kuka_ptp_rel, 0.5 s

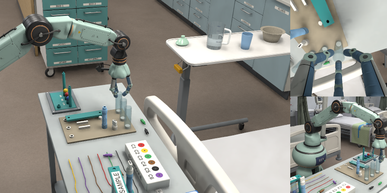R joints 5 45 58 1 69 -33, 629 -57 114, 0 0 -100, 88 47 0, 28, tips 0 -22 147, 19 11 147, -20 11 147. Torso joints 270. Base. Camera -128 -1489 1018, 46 74 -49, 86 -51 5

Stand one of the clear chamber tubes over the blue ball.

PTP_REL {A1 -0.42, A2 -1.98, A3 -0.27, A4 -0.08, A5 2.24, A6 0.46}
GRIP(11.3)
SET_thumb({thumb_x 0.0, thumb_y 7.2, thumb_z -4.9})
SET_index({index_x -10.4, index_y -6.6, index_z -7.8})
SET_middle({middle_x 11.3, middle_y -5.7, middle_z -7.8})
